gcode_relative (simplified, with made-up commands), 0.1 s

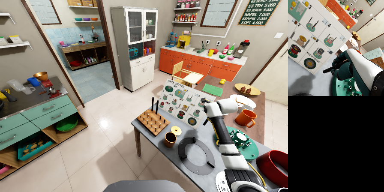R 509 -478 183, 0 0 -100, 80 -60 0, 9, tips 15 33 124, 23 56 125, 6 57 125, -10 43 56, -22 42 51. Base. Head -1 39. Camera 81 -7 727, 77 -1 -64, -2 -100 0

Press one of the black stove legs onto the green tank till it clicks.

G91 G1 X-5.2 Y-22.5 Z2.1 A0.2 B0.1 C-0.8 S0.0
